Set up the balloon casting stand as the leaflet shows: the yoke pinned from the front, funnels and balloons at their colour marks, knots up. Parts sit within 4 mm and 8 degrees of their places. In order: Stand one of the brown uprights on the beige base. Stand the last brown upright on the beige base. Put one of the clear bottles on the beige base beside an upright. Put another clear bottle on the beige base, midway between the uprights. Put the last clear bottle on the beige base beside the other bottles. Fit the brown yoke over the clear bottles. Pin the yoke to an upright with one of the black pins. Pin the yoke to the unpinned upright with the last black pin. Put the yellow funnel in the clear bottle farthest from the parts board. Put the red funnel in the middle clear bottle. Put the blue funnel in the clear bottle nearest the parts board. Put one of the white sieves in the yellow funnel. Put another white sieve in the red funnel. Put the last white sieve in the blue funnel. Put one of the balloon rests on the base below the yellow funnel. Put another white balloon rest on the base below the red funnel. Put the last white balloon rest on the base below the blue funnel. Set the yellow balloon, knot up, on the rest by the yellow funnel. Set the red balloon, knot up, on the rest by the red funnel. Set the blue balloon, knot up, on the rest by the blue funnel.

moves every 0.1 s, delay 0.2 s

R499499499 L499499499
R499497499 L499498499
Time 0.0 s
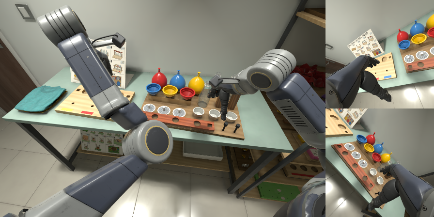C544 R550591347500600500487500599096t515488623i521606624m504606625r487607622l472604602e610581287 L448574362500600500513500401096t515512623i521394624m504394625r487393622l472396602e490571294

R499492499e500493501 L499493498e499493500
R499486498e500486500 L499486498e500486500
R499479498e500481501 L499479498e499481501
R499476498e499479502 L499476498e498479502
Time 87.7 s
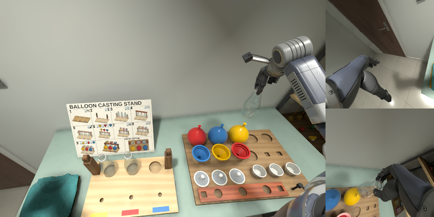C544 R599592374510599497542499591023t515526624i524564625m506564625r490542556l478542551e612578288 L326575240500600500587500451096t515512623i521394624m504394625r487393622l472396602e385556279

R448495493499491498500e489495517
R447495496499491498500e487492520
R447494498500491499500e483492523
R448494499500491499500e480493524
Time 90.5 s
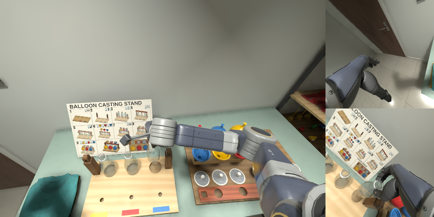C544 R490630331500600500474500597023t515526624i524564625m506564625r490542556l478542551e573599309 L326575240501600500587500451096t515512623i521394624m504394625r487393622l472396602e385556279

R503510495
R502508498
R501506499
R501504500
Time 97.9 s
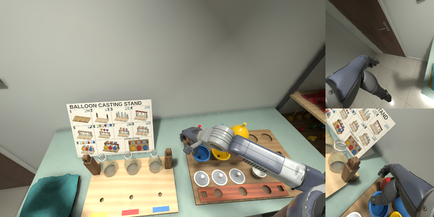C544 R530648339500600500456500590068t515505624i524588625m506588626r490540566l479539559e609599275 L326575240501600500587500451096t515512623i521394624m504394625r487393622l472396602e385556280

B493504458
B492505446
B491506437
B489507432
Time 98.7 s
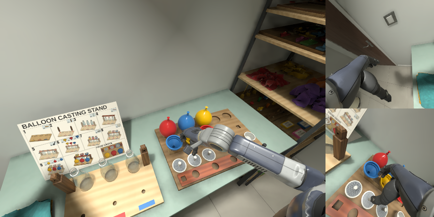C544 R530648339500600500456500590068t515505624i524588625m506588626r490540566l479539559e609599275 L326575240500600500587500451096t515512623i521394624m504394625r487393622l472396602e385556280

R501500499 B493504456
B496503470
B498501486
hold
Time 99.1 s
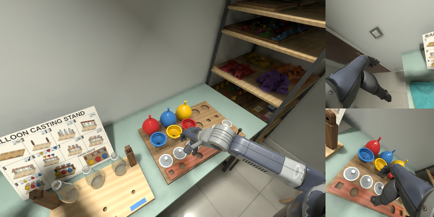C544 R530648339500600500456500590068t515505624i524588625m506588626r490540566l479539559e609599275 L326575241501600500587500451096t515512623i521394624m504394625r487393622l472396602e385556280

hold
hold
hold
R506506500500499500500
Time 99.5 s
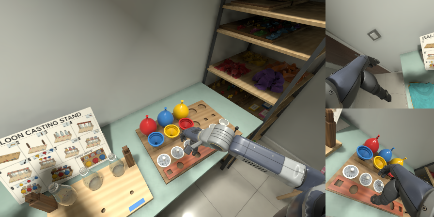C544 R530648339500600500456500590068t515505624i524588625m506588626r490540566l479539559e609599274 L326575240501600500587500451096t515512623i521394624m504394625r487393622l472396602e385556279

R512514503500498500500
R521523506500496500500
R527529507500496500500
R527528506501496500500
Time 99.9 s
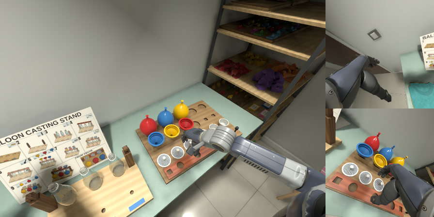C544 R535654341500600500453500588068t515505624i524588625m506588626r490540566l479539559e611598271 L326575240501600500587500451096t515512623i521394624m504394625r487393622l472396602e385556280

R522523505501497501500
R517517504500498501500
R512512502
R507509501500499500500
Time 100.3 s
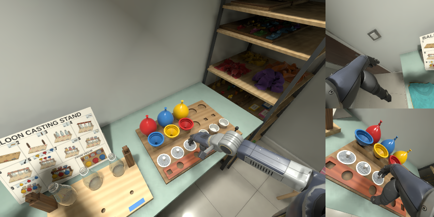C544 R544664343499600500449500586068t515505624i524588625m506588626r490540566l479539559e613596268 L326575240500600500587500451096t515512623i521394624m504394625r487393622l472396602e385556280

R503507500e500499503
R501505499e499500503
R500504499e499501501
hold
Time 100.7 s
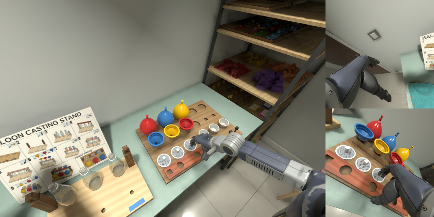C544 R546668344500600500448500585068t515505624i524588625m506588626r490540566l479539559e614595268 L326575240500600500587500451096t515512623i521394624m504394625r487393622l472396602e385556280

hold
hold
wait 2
R500508499
R500517499
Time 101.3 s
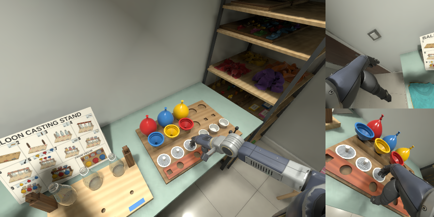C544 R546669344500600500448500585068t515505624i524588625m506588626r490540566l479539559e614596268 L326575240500600500587500451096t515512623i521394624m504394625r487393622l472396602e385556280

R500519500
R501516500
R501509499
hold
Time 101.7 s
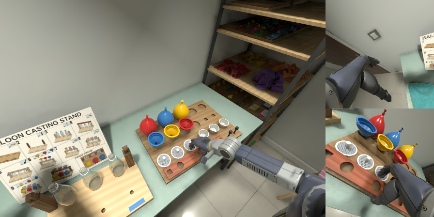C544 R546676344500600500448500586068t515505624i524588625m506588626r490540566l479539559e612599268 L326575240500600500587500451096t515512623i521394624m504394625r487393622l472396602e385556280

hold
hold
Rt500505500i500494500m500495500
hold
Rt500505500i500495500m500495500
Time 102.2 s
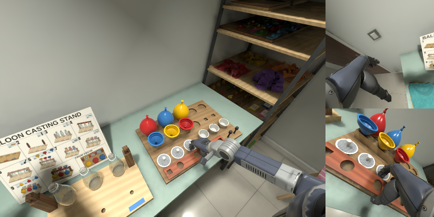C544 R546677344500600500448500585066t515506624i524587625m506587626r490540566l479539559e611600268 L326575240500600500587500451096t515512623i521394624m504394625r487393622l472396602e385556280

Rt500504500i500495500m500495500
Rt500504500i500495500m500495500
Rt500504500i500495500m500495500
Rt500499500i499500500m500494500
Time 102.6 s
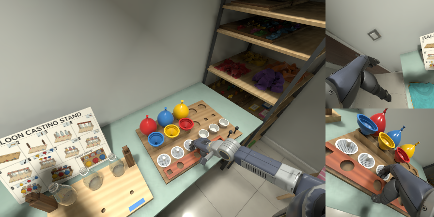C544 R546677344500600500448500585054t515511624i524580625m506580626r490540566l479539559e611600268 L326575240500600500587500451096t515512623i521394624m504394625r487393622l472396602e385556280

Rt500512499i499495500m500494499r500500499l500500499
Rt501526496i499489499m500490497r500500497l500500497
Rt503537491i499483497m499485495l501500497
R500495499r500500497
R498488498t503536491i498481496m499482494r500500497l501501498
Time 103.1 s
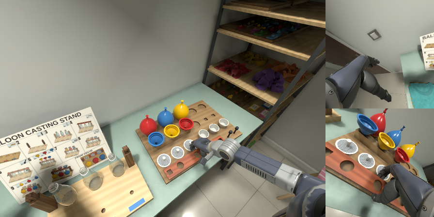C544 R546677344500600500448500585050t515513624i524578625m506578626r490540564l479539557e611600268 L326575240500600500587500451096t515512623i521394624m504394625r487393622l472396602e385556280

R492481495l501501498
R482478490r500500497l500500498
R472476485l500500498
R464474481501500499500m500483495r500501497l500500498
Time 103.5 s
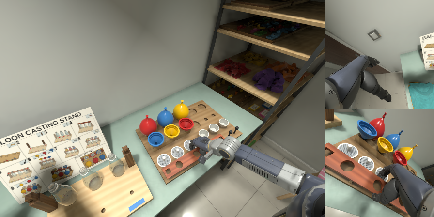C544 R542670342499600500448500585050t515513625i523578625m506578625r490540561l479540555e611600267 L326575240500600500587500451096t515512623i521394624m504394625r487393622l472396602e385556279

R460472480502500499500e487515507
R459473480502500499500r500501498l500501498
R459474480503500499500
R459474480504500500500
